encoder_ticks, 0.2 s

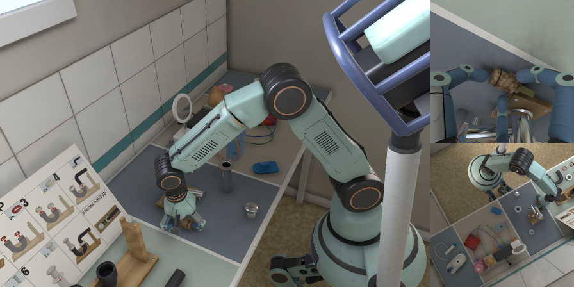R joints -16 20 101 -13 54 44, 437 92 22, -6 -15 -99, 94 -35 0, 48, tips 0 -32 133, 27 16 132, -28 16 132. Torso joints 147. Base. Camera 198 724 855, 17 -77 -62, -98 -19 -3
1868,2276,3200,1897,2665,2553,48,0,-32,133,27,16,132,-28,16,132,147,0,0,2048

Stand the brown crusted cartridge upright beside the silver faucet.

1871,2283,3208,1894,2649,2554,48,0,-32,133,28,16,132,-28,16,132,147,0,0,2048
